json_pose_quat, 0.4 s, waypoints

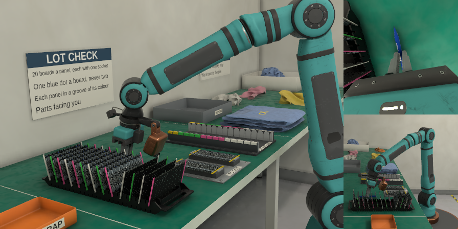R 485 505 19, 18 9 -98, 44 -90 0, 9. Camera -524 1111 407, 77 -61 -20, -63 -78 -3
{"arm": {"position": [0.485, 0.505, 0.019], "rotation": [0.025, -0.969, -0.226, -0.100], "gripper": 0.009}}

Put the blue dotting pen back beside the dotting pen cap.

{"arm": {"position": [0.484, 0.506, 0.018], "gripper": 0.019}}
